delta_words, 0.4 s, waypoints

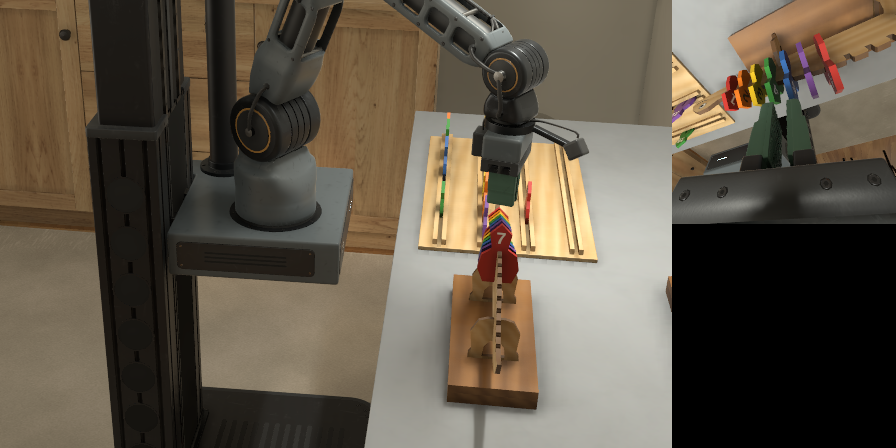R 254 678 1423, 0 100 0, -35 -1 -94, 10. Base. Camera 888, 1 46 89, 100 -2 0

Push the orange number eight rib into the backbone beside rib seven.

R right 10 down 26 away 108 cw 26 open 17
